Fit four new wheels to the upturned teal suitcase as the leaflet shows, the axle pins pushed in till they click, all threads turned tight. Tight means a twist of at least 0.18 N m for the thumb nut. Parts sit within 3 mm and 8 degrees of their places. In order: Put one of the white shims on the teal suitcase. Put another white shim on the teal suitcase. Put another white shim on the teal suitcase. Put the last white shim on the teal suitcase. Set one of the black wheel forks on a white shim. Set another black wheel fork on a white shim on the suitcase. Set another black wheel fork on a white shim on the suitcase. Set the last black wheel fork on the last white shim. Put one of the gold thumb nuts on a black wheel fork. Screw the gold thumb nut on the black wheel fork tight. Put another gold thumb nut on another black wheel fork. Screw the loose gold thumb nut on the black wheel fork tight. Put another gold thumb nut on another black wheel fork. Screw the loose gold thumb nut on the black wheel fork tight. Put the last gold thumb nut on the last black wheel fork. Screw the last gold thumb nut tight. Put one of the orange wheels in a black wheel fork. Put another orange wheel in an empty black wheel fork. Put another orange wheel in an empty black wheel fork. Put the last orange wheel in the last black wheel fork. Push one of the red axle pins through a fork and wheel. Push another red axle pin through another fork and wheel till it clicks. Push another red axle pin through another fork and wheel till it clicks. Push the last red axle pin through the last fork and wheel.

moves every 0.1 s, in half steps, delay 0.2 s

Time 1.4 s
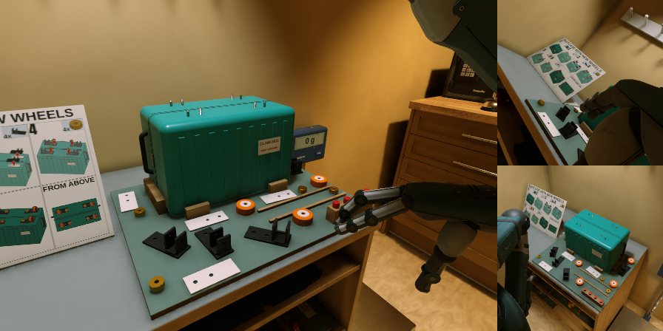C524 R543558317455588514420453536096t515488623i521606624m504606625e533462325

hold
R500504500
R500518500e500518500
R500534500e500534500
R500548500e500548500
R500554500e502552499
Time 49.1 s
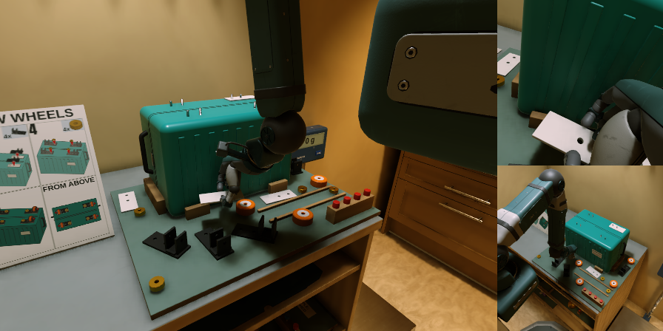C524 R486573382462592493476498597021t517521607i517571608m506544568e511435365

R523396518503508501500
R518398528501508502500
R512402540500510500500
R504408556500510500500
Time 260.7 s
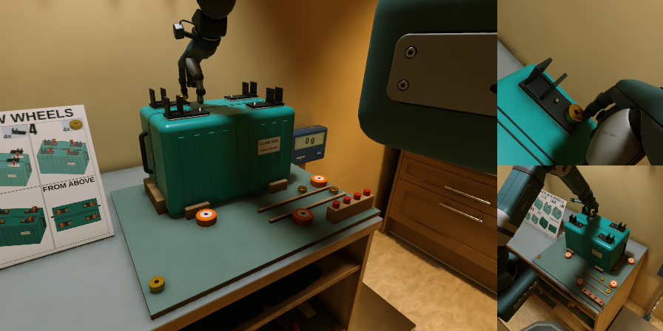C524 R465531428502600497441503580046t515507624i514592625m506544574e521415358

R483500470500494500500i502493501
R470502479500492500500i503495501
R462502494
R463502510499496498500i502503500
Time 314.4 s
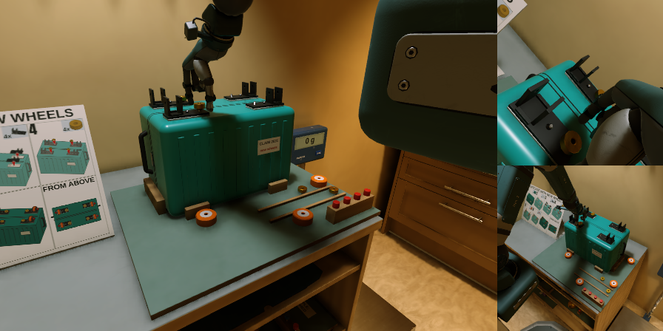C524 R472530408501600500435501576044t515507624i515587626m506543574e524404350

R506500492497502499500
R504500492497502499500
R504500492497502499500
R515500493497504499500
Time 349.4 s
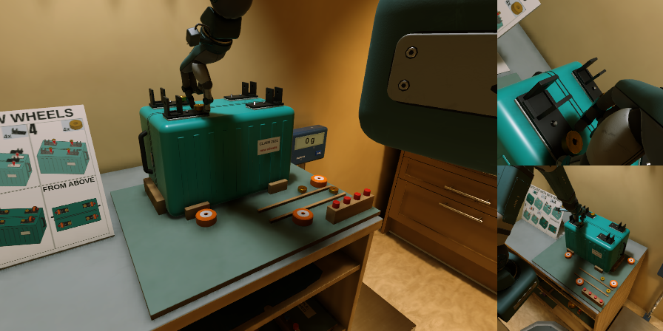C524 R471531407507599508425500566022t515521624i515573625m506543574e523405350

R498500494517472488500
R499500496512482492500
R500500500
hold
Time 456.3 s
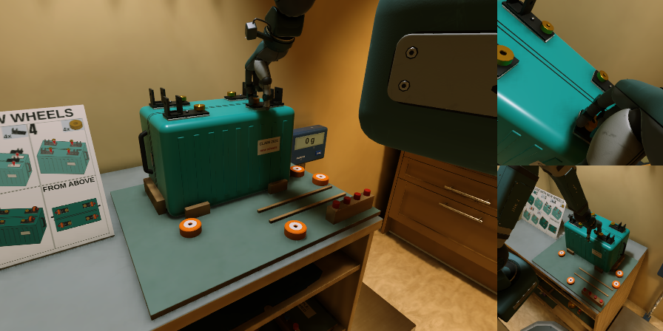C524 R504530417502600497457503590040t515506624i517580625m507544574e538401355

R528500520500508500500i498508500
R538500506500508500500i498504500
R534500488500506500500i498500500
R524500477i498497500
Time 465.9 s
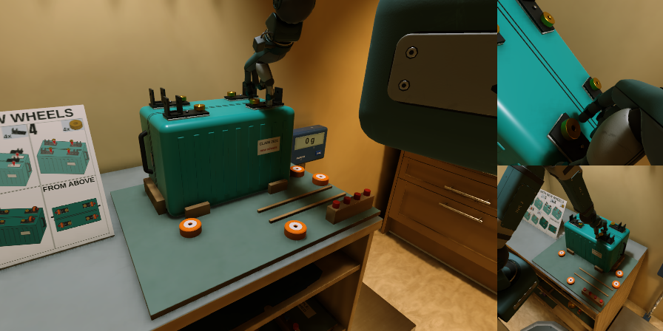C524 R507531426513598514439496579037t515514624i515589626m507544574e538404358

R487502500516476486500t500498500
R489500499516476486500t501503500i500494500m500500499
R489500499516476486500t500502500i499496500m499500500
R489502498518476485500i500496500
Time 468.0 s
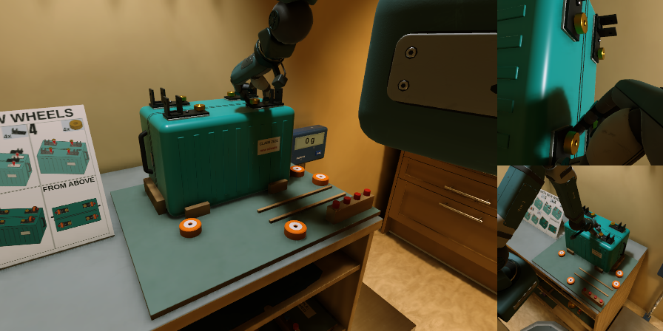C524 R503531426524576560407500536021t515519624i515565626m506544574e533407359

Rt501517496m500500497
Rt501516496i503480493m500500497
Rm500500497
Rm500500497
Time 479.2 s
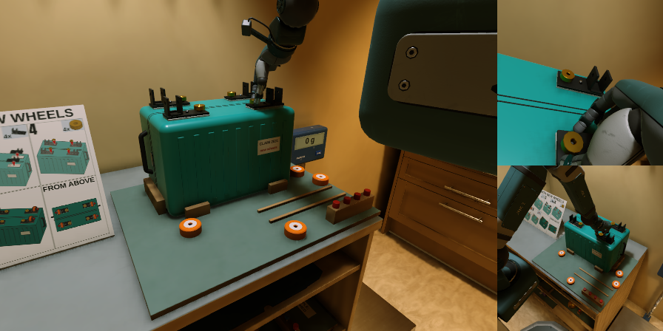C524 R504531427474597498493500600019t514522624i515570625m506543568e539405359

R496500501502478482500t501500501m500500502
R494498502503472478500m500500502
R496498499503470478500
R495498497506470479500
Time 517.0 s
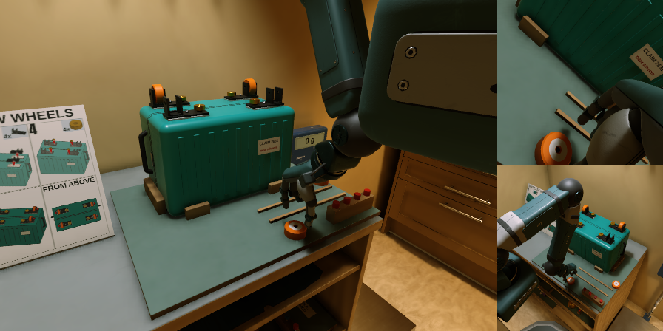C524 R526581373503600502453500588041t515508624i515585626m507543574e527446378

R500538500
R502540499
R502530499500500500500
R500524500
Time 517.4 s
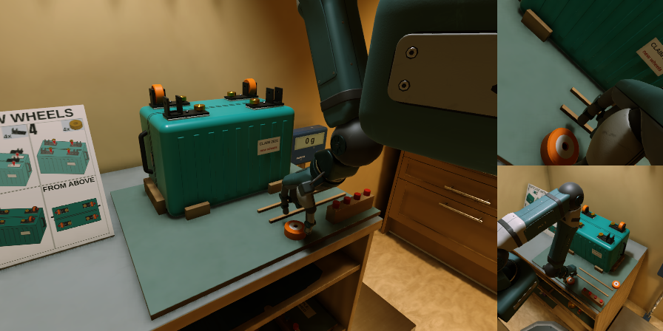C524 R526586373503600502453500588041t515508624i515585626m507543574e527452379

R500520500
hold
R500504500
hold
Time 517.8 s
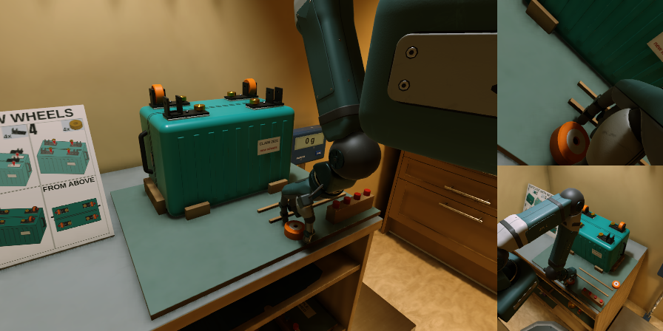C524 R526590373503600502453500588041t515508624i515585626m507543574e527456380

hold
Rt500505500i500497500
hold
hold
Rt500504500i500497500
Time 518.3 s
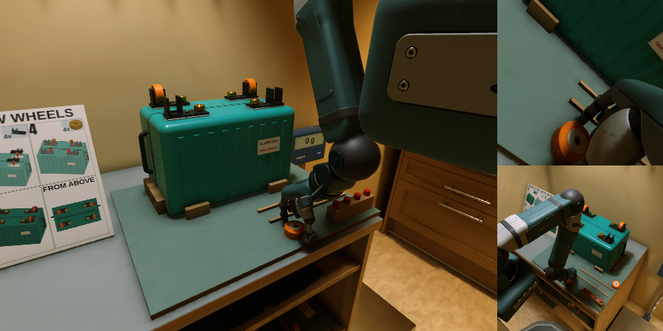C524 R526591373503600502453500588037t515511624i515583626m507543574e526457380

Ri500496500
Rt500503500
Rt500503500i500495500
Rt500504500i500495499
Ri500494499
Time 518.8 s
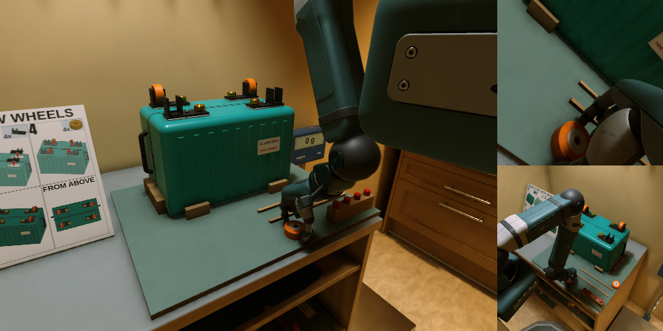C524 R526591373503600502453500588031t515515624i515579626m507543574e526457380

Rt500501500i500497500
Rt501505499i501494499m500500498
Rt501507499i501493499m500500497
Ri501493499m500500497
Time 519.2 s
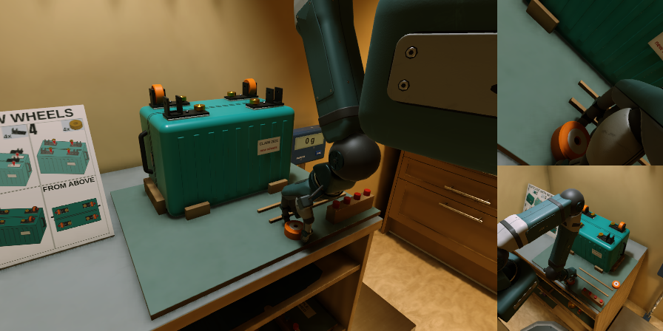C524 R526591373503600502453500588029t515516624i515576626m507543574e526457380

Rt500507499m500500497
Rm500500497
Rm500500497
hold
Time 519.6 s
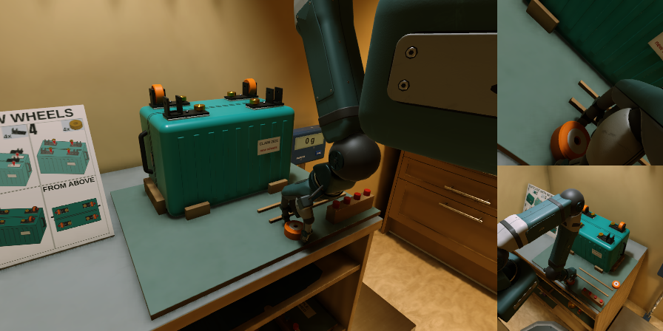C524 R526591373503600502453500588028t515517624i515575625m507543569e526457380

R500496500m500500497
R500484500
R500468500
R496452501m500501498
R491438503
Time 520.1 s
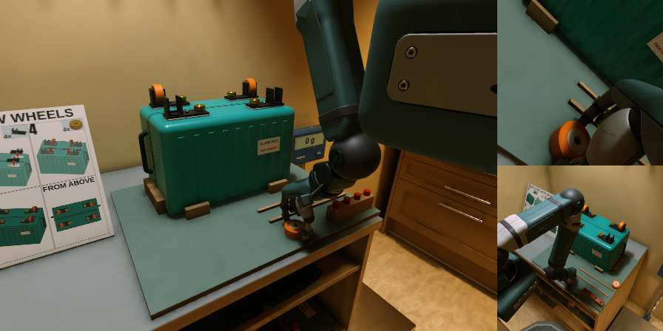C524 R526588373503600502453500588028t515517624i515575625m507543566e527453379

R475428506499496503500
R461420509497494503500
R449418511497494505500
R439416514497494505500
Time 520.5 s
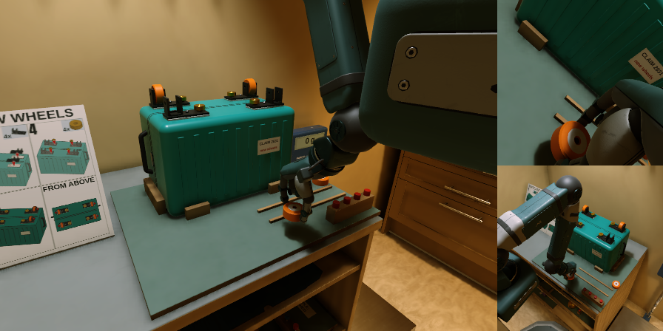C524 R522575374502600501452500588028t515517624i515575625m507544564e525436374

R434418516497494505500
R433422514497494505500
R431424515496496508500
R427424516496496508500
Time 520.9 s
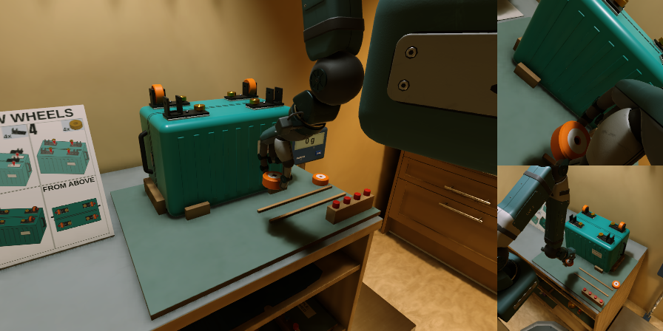C524 R510557377498600499448499585028t515517624i515575625m507544564e524415361

R427424516496496508500
R427426516496496508500
R425426517496498508500
R424428519496498508500
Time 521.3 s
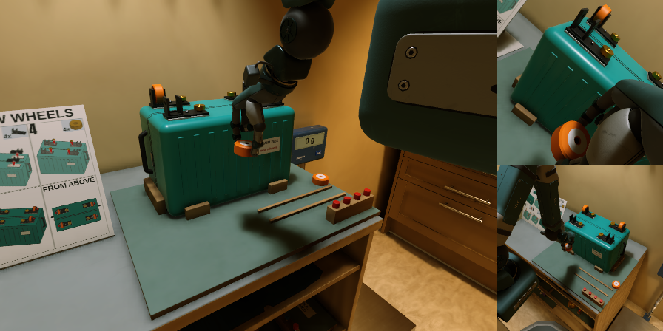C524 R495542380493600497446499584028t515517624i515575625m507544564e526401348

R423432522496498506500
R422436524496500506500
R417440528496500508500
R416446533496502508500
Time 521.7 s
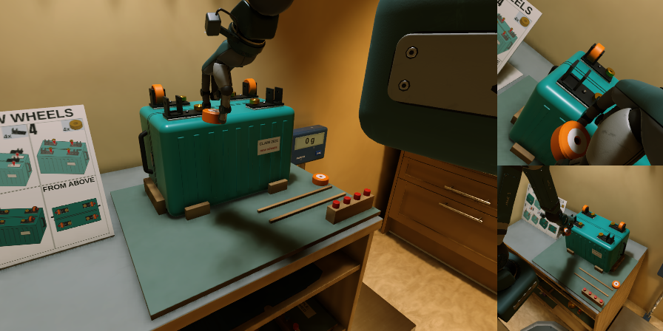C524 R479527384489599494444499583028t515517624i515575625m507544564e529395339

R417458536496502506500
R422472539496504506500
R434490535496504506500
R448502528
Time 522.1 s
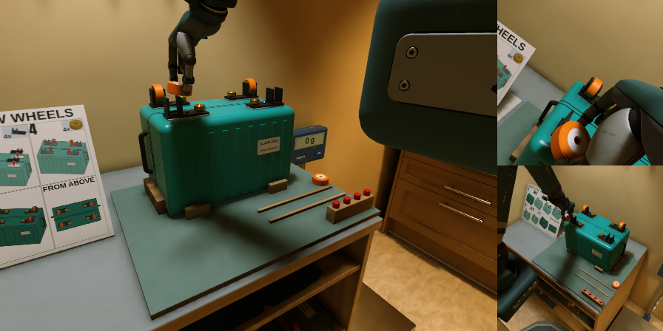C524 R462517391485598490446500584028t515517624i515575625m507544564e526396338

R470504517
R489500506501500502500
hold
R502500499
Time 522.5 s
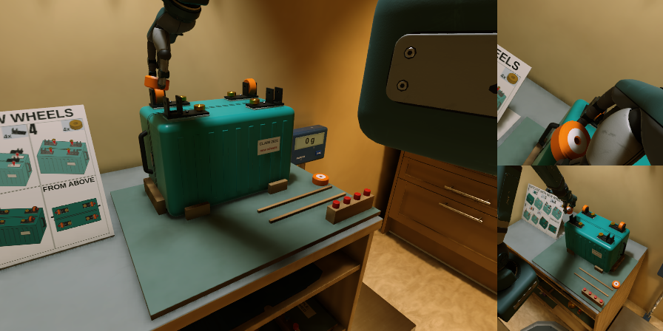C524 R452516396483598489447500585028t515517624i515575625m507544564e522399340

hold
R503514501500502500500
R505524503499504503500
R500524500
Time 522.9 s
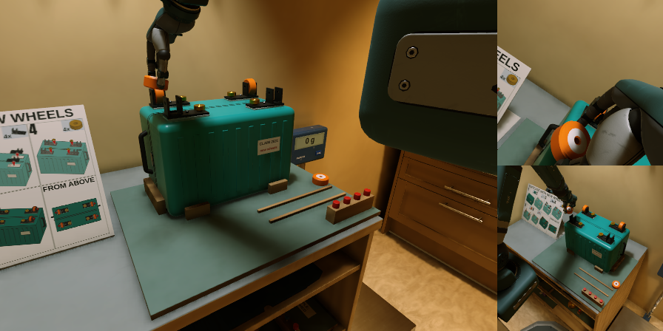C524 R452517396482598489447500585028t515517624i515575625m507544564e522400341

R492518496
R492516496
R497516497
R499516498500500500500
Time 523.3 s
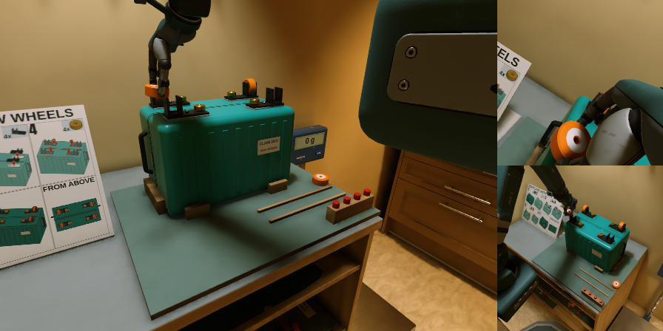C524 R452521396481597489448500586028t515517624i515575625m507544564e520402342

R500514500
R501512502
R503512501
R505512503
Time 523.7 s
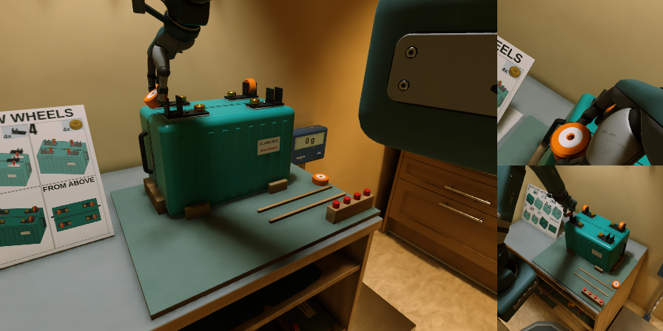C524 R452524395481597488448500586028t515517624i516575625m507544564e518404343

R508510504
R508508504
R508504504500500500500
hold
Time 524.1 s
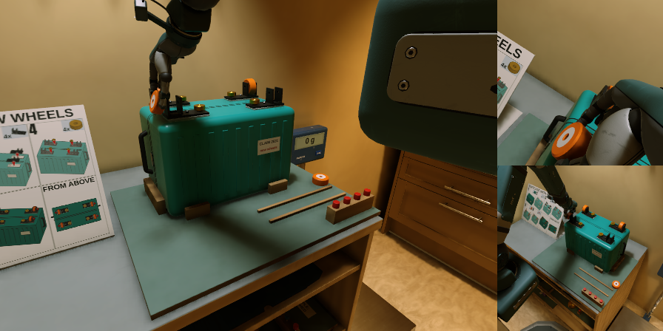C524 R452527396481598489448500586028t515517624i516575625m507544564e518405344

hold
R498494501
R496486499
R495474497
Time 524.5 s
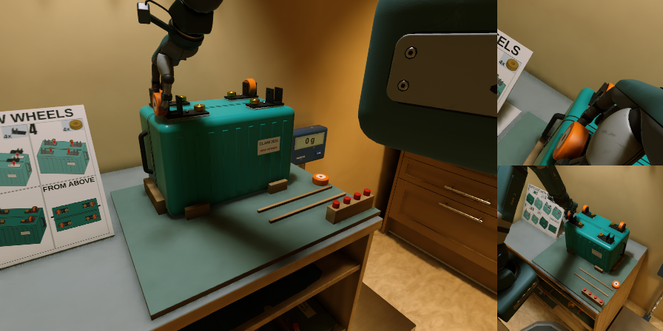C524 R453527396481598489449500586028t515517624i516575625m507544564e518405345

R499464496
R502458499
R506458504
R516470509501500497500
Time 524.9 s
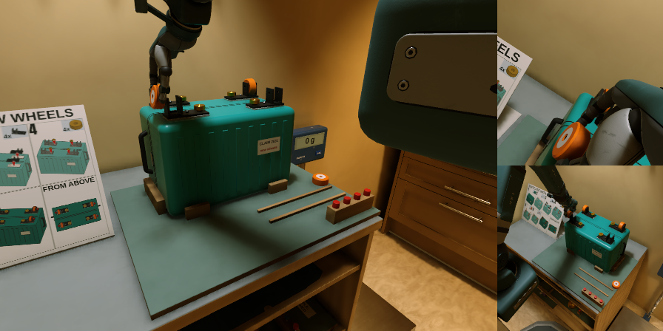C524 R452521396481598489448500586028t515517624i516575625m507544564e521401342

R526484514503500495500
R532494519503500495500
R529500518503500495500
R519502513
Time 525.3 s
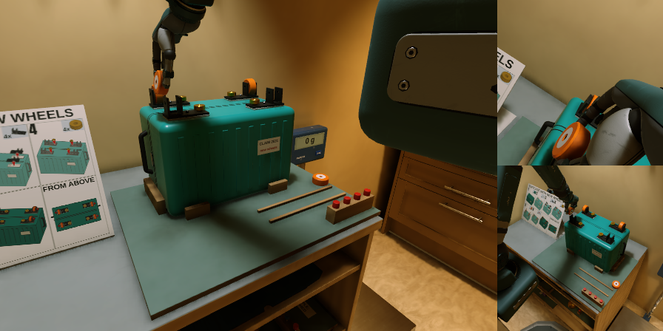C524 R456516398483598490448500586028t515517624i516575625m507544564e525398341

hold
R503500501
hold
hold
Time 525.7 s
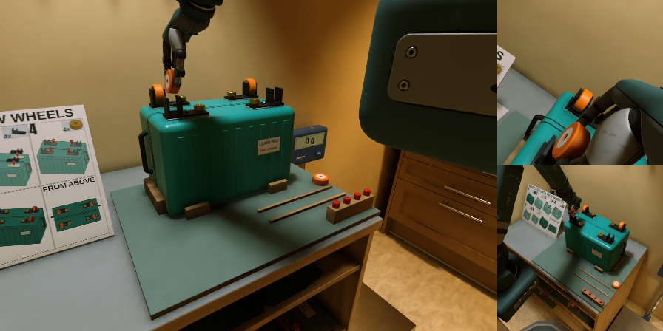C524 R460516400485598491449500586028t515517624i516575625m507544564e525398342

R500506500
R500512500
R500514500
R500514500
R499512498
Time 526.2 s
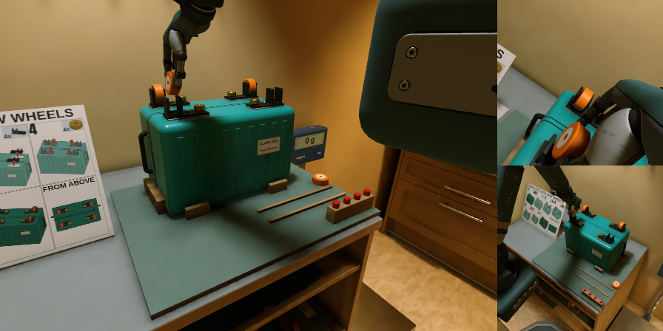C524 R460518400485598491448500586028t515517624i516575625m507544564e525399342

R497508497
R497506497
R497506499
R497510499
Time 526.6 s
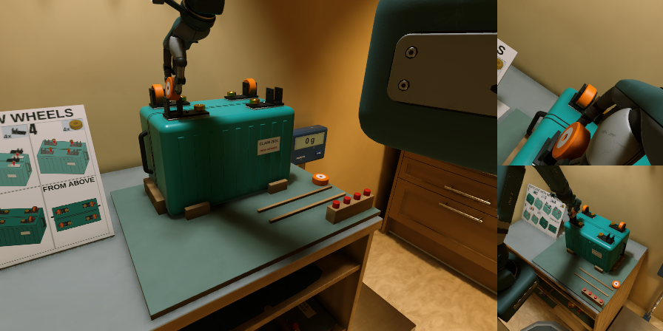C524 R459520400485598491448500586028t515517624i516575625m507544564e524400343

R499516498
R500518500
R500518500
R500518500t502507499
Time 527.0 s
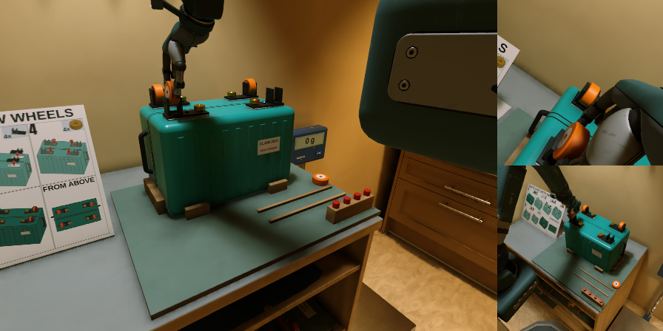C524 R459523400485598491448500586028t515517624i516575625m507544564e522402344

R500518500
hold
hold
hold
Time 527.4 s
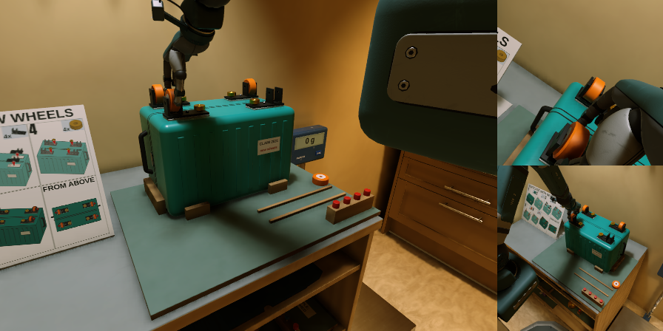C524 R459526400485598491448500586028t516517624i516575625m507544564e521404346

Rt500505500i500495500
Rt500502500i500498500
Rt500499500i500501500
Rt500497500i500503500
Rt500495500i500505500
Rt500493500i500508500m500499504
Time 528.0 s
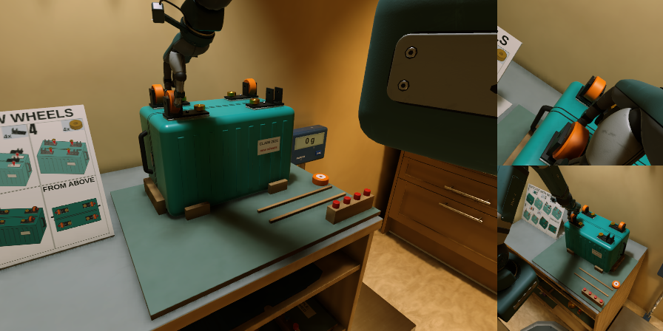C524 R459526400485598491448500586030t516516624i515577626m507544564e521404346

Ri500506500m500499507
Rt500497500m500499507
Rm500500506
hold
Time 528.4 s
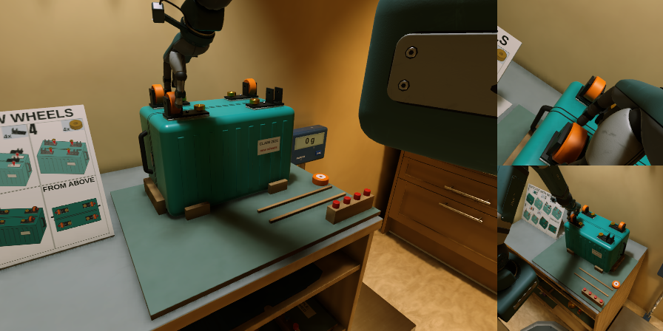C524 R459526400485598491448500586039t516510624i515584626m507543569e521404346

hold
hold
R515468506500504500500t500499500i500501500
R533438510501508502500t499499500
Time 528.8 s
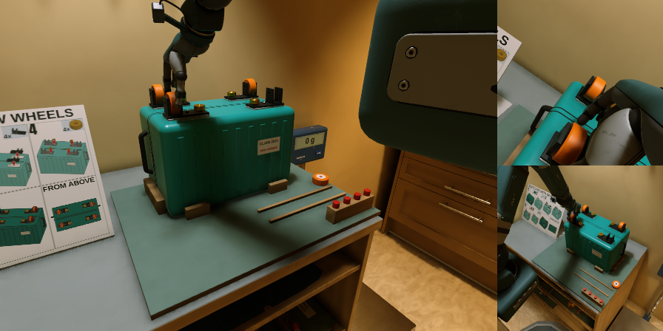C524 R459526400485598491448500586040t516509624i515584626m507543574e521404346

R565448516501514502500m500500501
R591482520499520503500
R603504524499524503500
R606510525499524503500
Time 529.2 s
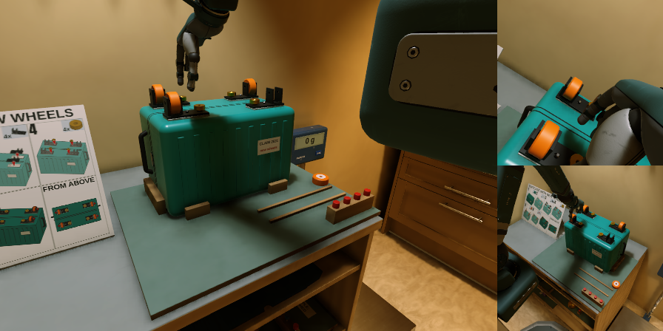C524 R471518403482598492457499590041t515508624i515585626m507543574e530396343

R608512525499526503500
R610514524499526503500
R608518525501526502500
R608520525501526502500
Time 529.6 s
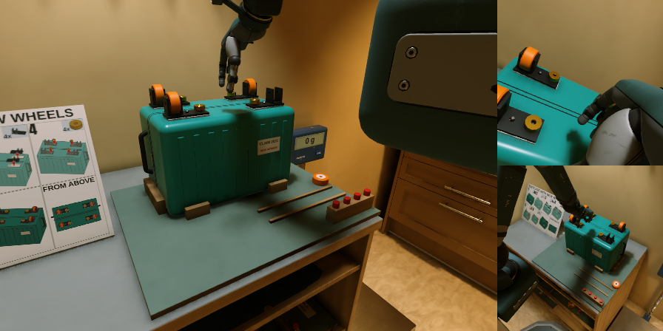C524 R492520408479598495474499597041t515508624i515585626m507543574e538394345

R606522527501528502500
R606524527501528502500
R605530530501528502500
R601536531501528502500
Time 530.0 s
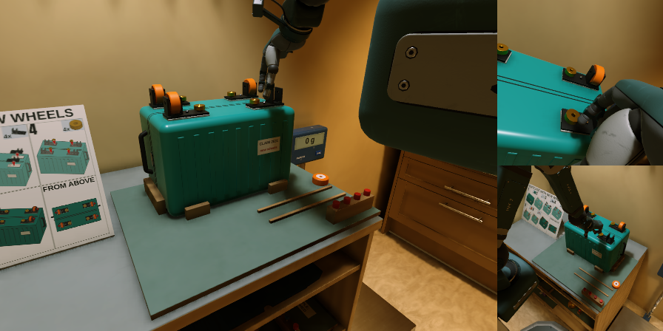C524 R514525414476597500494498600041t515508624i515585626m507543574e545395350

R598546532501528502500
R592554534501526502500
R582564536501522502500
R574572536501520502500
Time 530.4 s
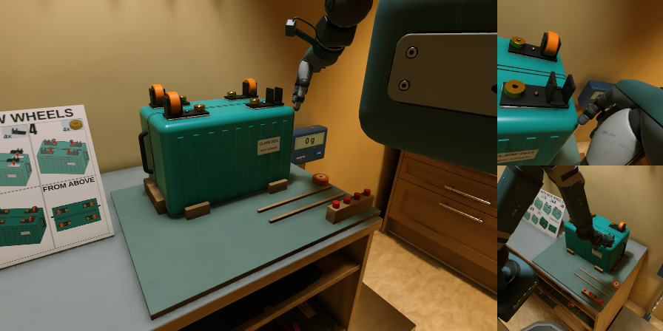C524 R533534421474596505514499599041t515508624i515585626m507543574e552402360

R565582535501518502500
R558588533501516502500
R549592532500512500500
R544594530500510500500
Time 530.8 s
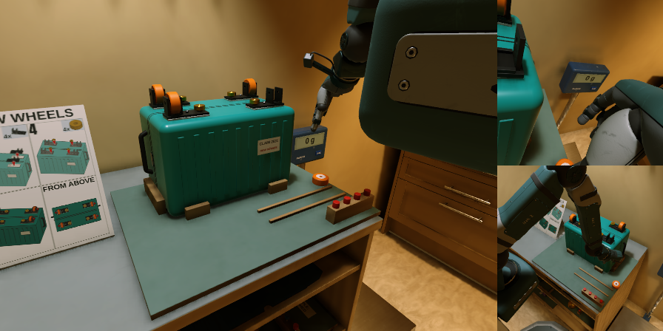C524 R546550428473596508527499596041t515508624i515585626m507543574e557416373

R536596524500510500500
R528596520501508502500
R520586514
R513572506500502500500
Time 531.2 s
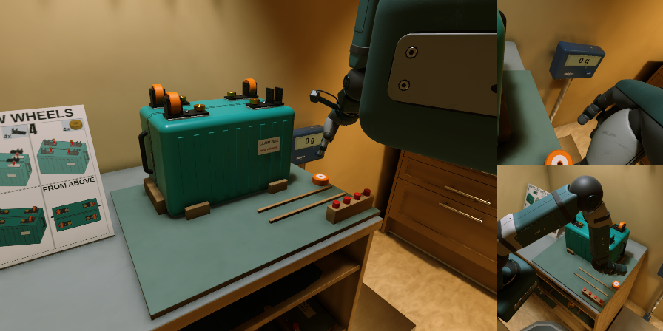C524 R553571434473596510533500594041t515508624i515585626m507543574e561435383

R507542502
hold
hold
hold
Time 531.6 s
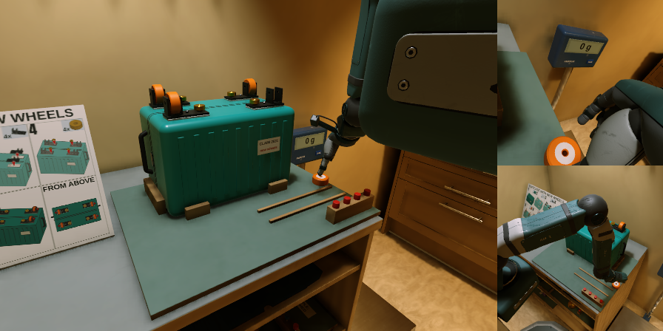C524 R554581435473596510534500594041t515508624i515585626m507543574e562445386

R501518502
R501536502
R500540500
R500532500
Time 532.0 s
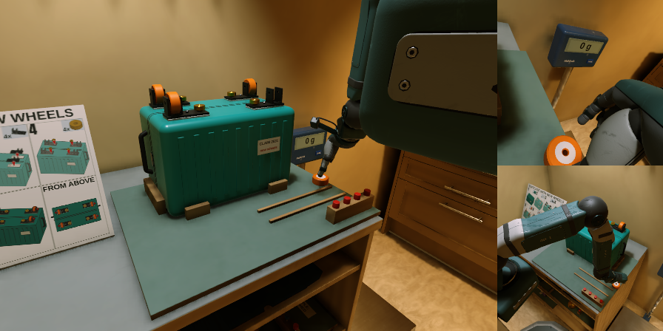C524 R555584435473596510534500594041t515508624i515585626m507543574e562448387

R500524500
R502520499
R502512499
hold
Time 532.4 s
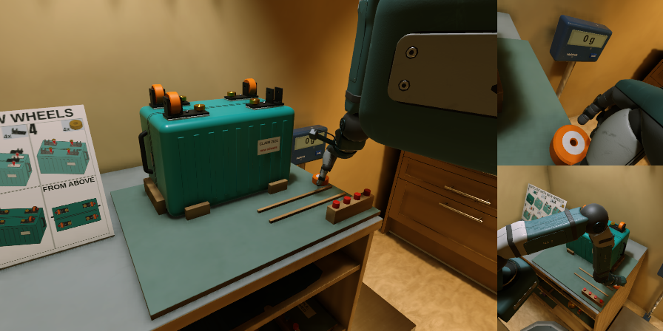C524 R555590435473596510534500594041t515508624i515585626m507543574e562454388

hold
R500498500
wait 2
Rt500505500i500496500
hold
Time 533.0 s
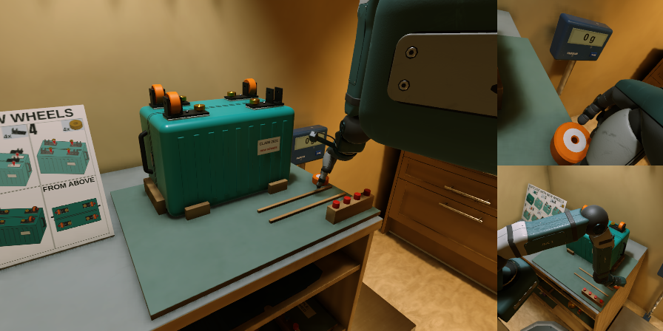C524 R555590435473596510534500594041t515508624i515585626m507543574e562454388

Rt500505500i500496500
Rt500504500i500495500
Rt500503500i500495500
Rt500503500i500495500
Rt501504500i500495500
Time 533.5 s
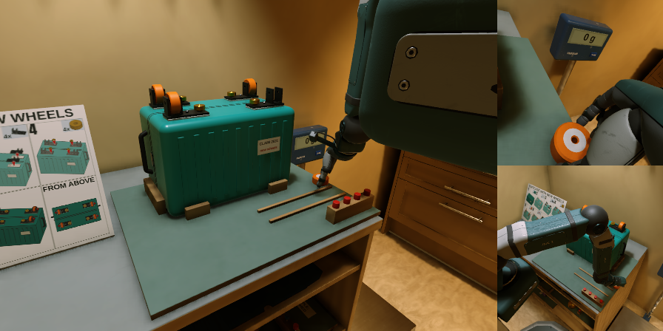C524 R555590435473596510534500594032t515514624i515579626m507543574e562454388

Ri500495500
Rt500501500i500498500
Rt500505500i500494499m500500498
Rt500506499m500500497
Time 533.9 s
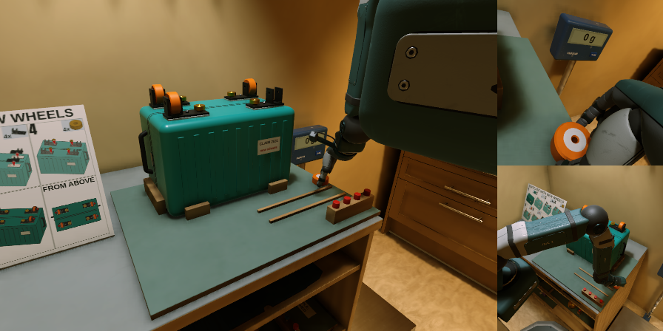C524 R555590435473596510534500594029t515516624i515575626m507543574e562454388

Rt500508499i501492499m500500497
Rm500500497
Rm500500497
Rm500500497
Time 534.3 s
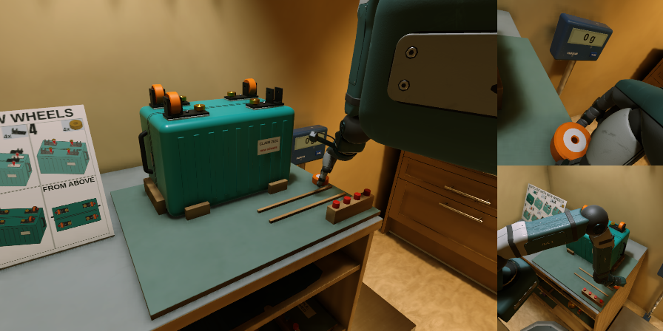C524 R555590435473596510534500594028t515516624i515574626m507543571e562454388

hold
Rm500500497
R500492500
R500476500
R498458501m500501498
